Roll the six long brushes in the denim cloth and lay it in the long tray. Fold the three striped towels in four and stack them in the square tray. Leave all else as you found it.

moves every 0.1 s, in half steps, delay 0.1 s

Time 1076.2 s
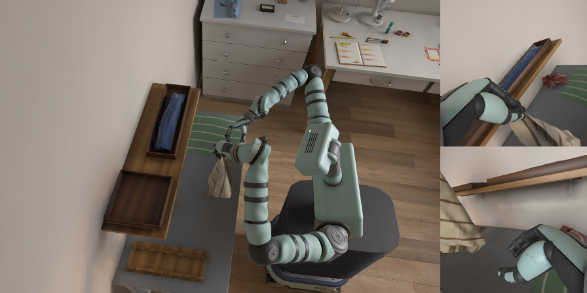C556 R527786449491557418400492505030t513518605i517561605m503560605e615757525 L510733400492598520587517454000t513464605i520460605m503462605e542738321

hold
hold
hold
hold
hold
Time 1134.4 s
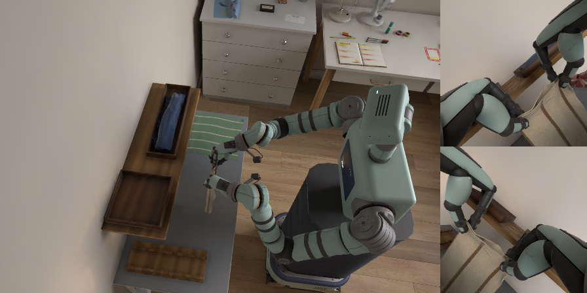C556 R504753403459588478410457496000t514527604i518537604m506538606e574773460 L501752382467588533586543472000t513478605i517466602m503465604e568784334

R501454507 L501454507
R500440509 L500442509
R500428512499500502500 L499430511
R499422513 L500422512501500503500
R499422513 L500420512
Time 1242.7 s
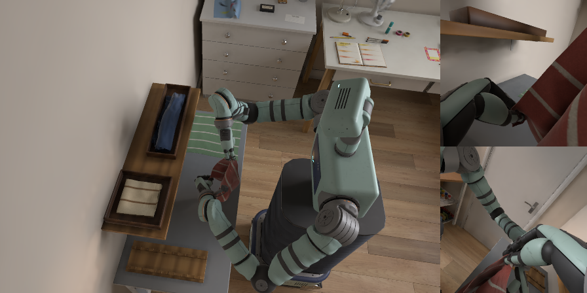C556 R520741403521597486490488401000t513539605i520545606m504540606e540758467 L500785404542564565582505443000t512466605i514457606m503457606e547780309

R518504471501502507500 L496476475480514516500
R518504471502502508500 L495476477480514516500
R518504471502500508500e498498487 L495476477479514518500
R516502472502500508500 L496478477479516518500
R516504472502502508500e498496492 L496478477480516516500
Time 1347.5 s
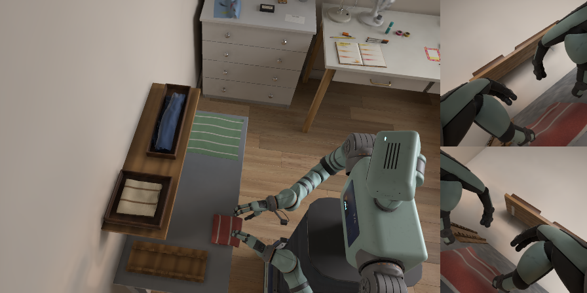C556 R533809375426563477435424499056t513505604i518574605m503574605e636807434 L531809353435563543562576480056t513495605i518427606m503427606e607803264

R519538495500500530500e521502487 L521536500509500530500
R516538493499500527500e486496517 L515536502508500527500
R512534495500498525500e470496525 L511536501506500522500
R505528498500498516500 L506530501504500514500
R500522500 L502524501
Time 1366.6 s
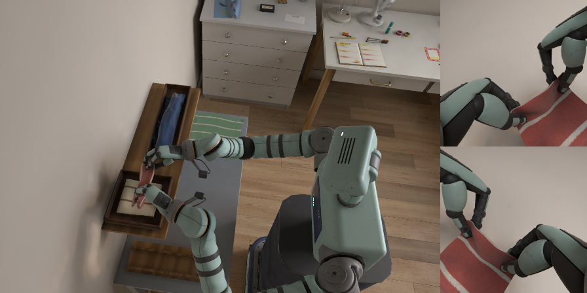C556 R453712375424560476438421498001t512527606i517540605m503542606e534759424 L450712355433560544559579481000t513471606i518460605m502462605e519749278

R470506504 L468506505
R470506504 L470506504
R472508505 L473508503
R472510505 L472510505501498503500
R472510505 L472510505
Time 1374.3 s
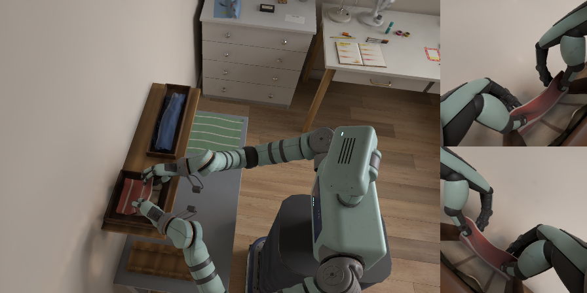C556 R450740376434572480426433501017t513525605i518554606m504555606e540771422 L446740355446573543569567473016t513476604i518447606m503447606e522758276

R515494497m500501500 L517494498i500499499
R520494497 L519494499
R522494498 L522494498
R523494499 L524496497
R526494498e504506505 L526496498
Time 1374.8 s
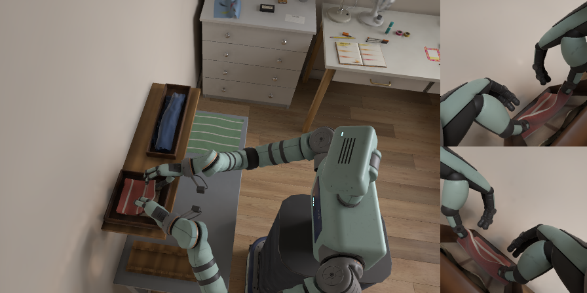C556 R454739375434572480426433501027t513519605i518559605m503559605e541773421 L450739355446572543569567473027t513481604i518441605m503441605e523759274

R529494498 L529494498
R529492498 L529492498
R530486496e500498509 L529486498
R530480496e494486519 L530480496
R529472498e491484511 L531472497
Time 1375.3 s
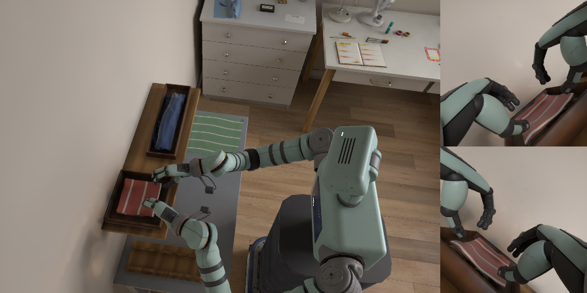C556 R461738374434572480426433501027t513519605i518559605m503559605e542775422 L457738354446572543569567474027t513481604i518441605m503441605e524761272

R529464498 L530464499
R530460496 L529460498
R530458496 L529458498
R526462498e488478498 L526462498
R522468498e488478505 L522468498
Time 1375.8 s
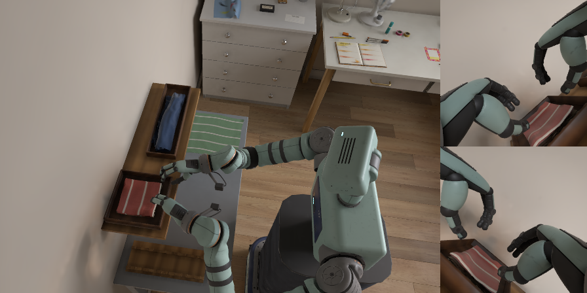C556 R468729373434572480426433501027t513519605i518559605m503559605e540771421 L464729353446572543569567473027t513481604i518441605m503441605e523757271

R513480501e493488501 L513480501
L504492500
hold
hold
hold
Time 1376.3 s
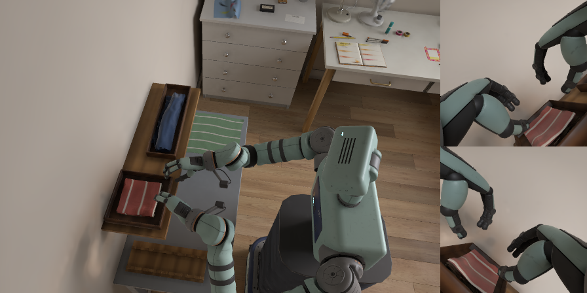C556 R471725373434572480426433501027t513519605i518559605m503559605e538768421 L467725353446573543569567473027t513481604i518441605m503441605e523754271

B500495500
B500487500
B499478500
B499469500
B499461500
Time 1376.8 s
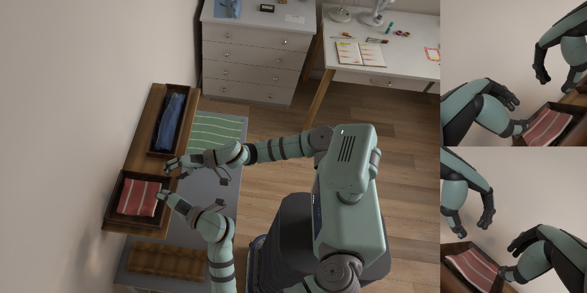C556 R471725377434572481426433501027t513519605i518559605m503559605e539768426 L467725356446572543569567474027t513481604i518441605m503441605e523754276

B499453500
B499447500
B499442500
B498437500
B498434499
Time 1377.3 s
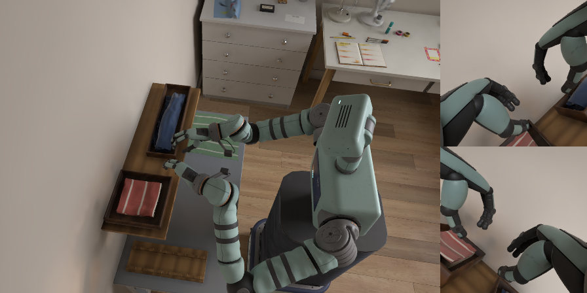C556 R475725404434572481426433501027t513519605i518559605m503559605e542768453 L471725384446573543569567473027t513481604i518441605m503441605e527754302

B498432499
B498431500
B498432500
B498433500
B499436500
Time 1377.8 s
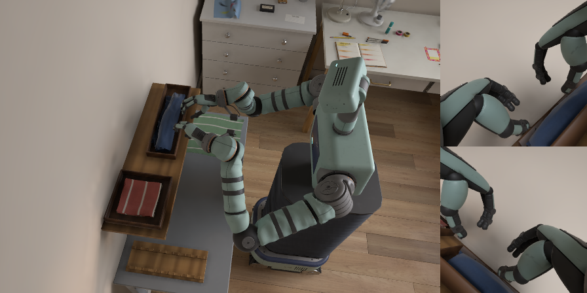C556 R481725442434572480426433501027t513519605i518559605m503559605e548768489 L477725421446573543569567473027t513481604i518441605m503441605e532754339

B499441500
B499446500
B498453500
B499460500
B499468499
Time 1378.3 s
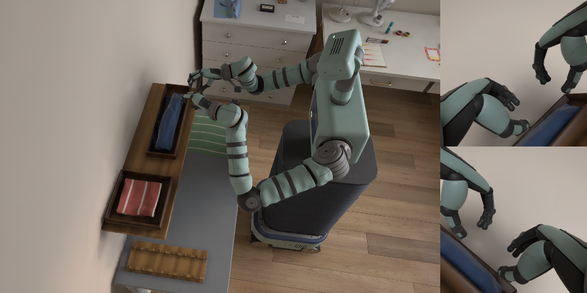C556 R485725473434572480426433502027t513519605i518559605m503559605e552768520 L481725453446573543569567473027t513481604i518441605m503441605e537754370

B499476500
B499485500
hold
hold
hold
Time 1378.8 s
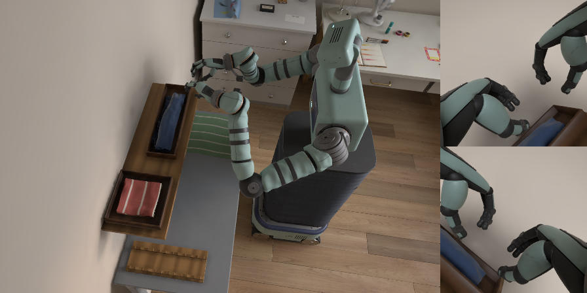C556 R487725485434572480426433502027t513519605i518559605m503559605e554768532 L483725464446573543569567473027t513481604i518441605m503441605e538754381

hold
hold
hold
hold
hold
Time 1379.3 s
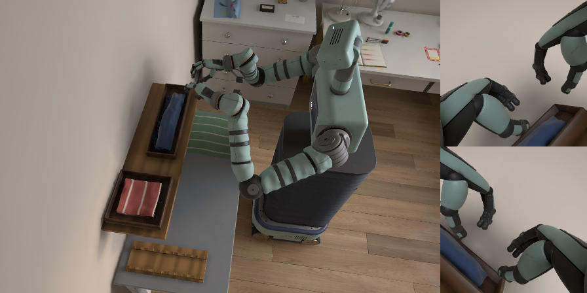C556 R487725484434572481426433501027t513519605i518559605m503559605e554768531 L483725463446573543569567473027t513481604i518441605m503441605e538754381

hold
R512498502501496498500t500497500i500503500m500503500 L514500496498504499500t500503500i500497500m500497500
R523500508503492495500t500492500i500508500m500508500 L526504494497508496500t500508500i500492500m500491500
R533502514507488492500t500488500i500512500m500512500 L542506491495514493500t500512500i500488500m500488500
R545506518509484489500 L555510487491518491500
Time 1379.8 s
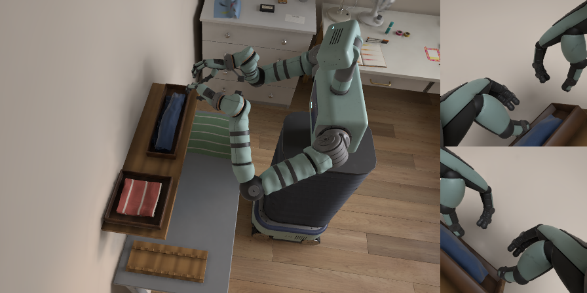C556 R489726484436574479425434499032t513517605i518562605m503562605e554769532 L485726462448574544569566471032t513483604i518438605m503438606e539754379

R552510522508480486500 L566514484491522488500
R554512523509476484500 L570520484489526487500
R547520519513476484500 L569528488487526486500
R538530514516476488500 L561536493486526488500
R527540513518478492500 L551544499485528490500
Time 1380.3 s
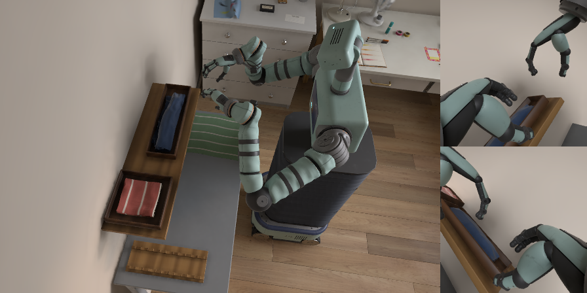C556 R502730489449583475420444478051t513508605i518571605m503571605e557771537 L502732458466582545567555451051t513493604i518429605m503429605e544752368

R519548511520478493500 L544550504484528491500
R512552507521478496500 L540554506483526493500
R507556504523478496500 L539556508483526493500e511524497
R505558503523478496500 L536558509485528494500
R505558503521478496500 L536560509485528494500
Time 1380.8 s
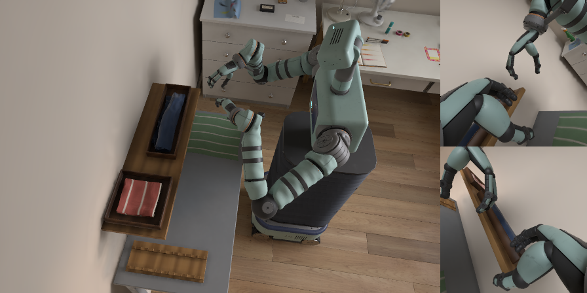C556 R506744491458589483425455452051t513507605i518571605m503571605e562777544 L515747459483590539556542428051t513493604i518429605m503429605e548755363

R505560503521478496500e520524509 L536560509482526495500
R503560502522478498500e520522504 L535558510482526495500
R499560502522478498500e520520504 L532560513484526496500
R496562500519478499500e520520502 L527560517484526496500
R488570498516478500500e523524496 L524566523485526498500
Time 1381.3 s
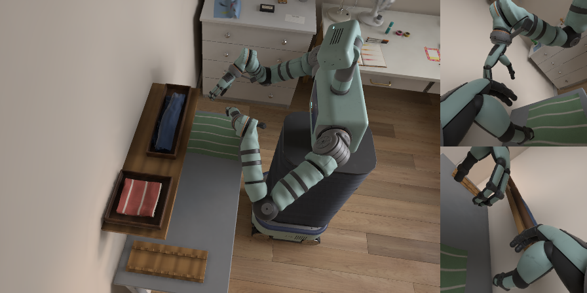C556 R507762492463593493436470429051t513507605i518571605m503571605e568783547 L524764461495596528537528411051t513493604i518429605m503429605e550761364

R480578496516478500500e523524492 L521568528488526500500
R476580494515478502500e520522488 L518570530489524503500
R474580493514478503500 L515572531489524503500
R473580494514480503500 L512570532489524503500
R473578494515480502500 L512570532489524503500
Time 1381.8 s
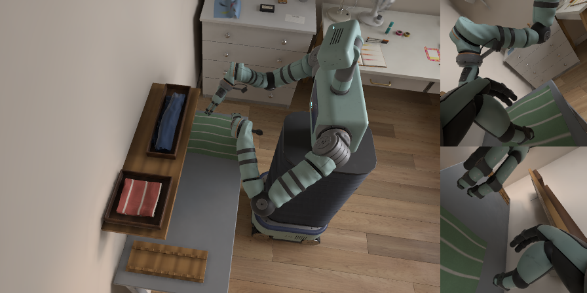C556 R501784491464593499453481414051t513507605i518571605m503571605e574789545 L529784468500599517514516402051t513493604i518429605m503429605e550770372

R470576492515478502500 L513570530487524502500
R464572494512478500500e487496479 L513568530489524503500e501530544
R456566496509482489500e470482472 L511564526492520502500e507532541
R449560497504488477500 L508562523495514502500
R449550497502490476500 L507556520495510502500
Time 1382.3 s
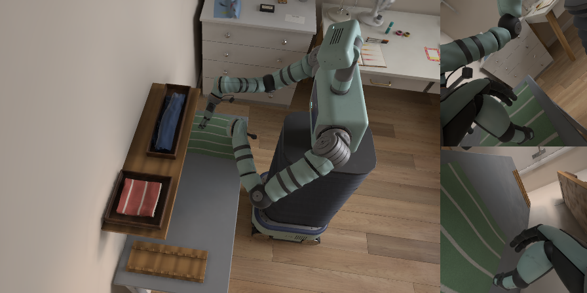C556 R490805490466594503471493405051t513507605i518571605m503571605e571788541 L532804476501600506491506401051t513493604i518429605m503429605e550778383

R454538497501492478500 L506546517495508502500
R467526498500494484500 L505532512497506501500
R479516500501496489500 L505520507499504502500
R491504500 L504508505
L502500501
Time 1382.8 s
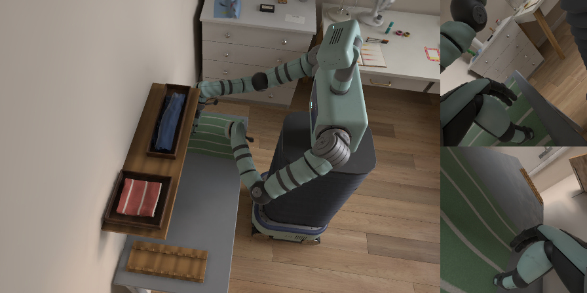C556 R479817489485599503477499403051t513507605i518571605m503571605e559776531 L533816480500600503484503401051t513493604i518429605m503429605e552782389

L502496501500500500500
hold
R502498501 L500498500
R502502501 L500502500
R502506501499500497500 L502508501
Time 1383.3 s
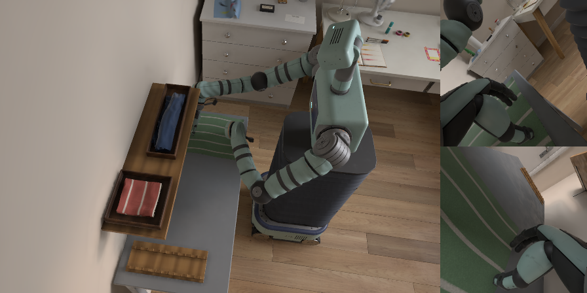C556 R479817489485599503477499403051t513507605i518571605m503571605e559776532 L533817480500600503484503401051t513493604i518429605m503429605e552782389

R503510502 L503510502
R503510504499500497500 L503512502
R501510503499500497500 L503512502
R502508501499500497500 L502510501
R503504502 L502504501
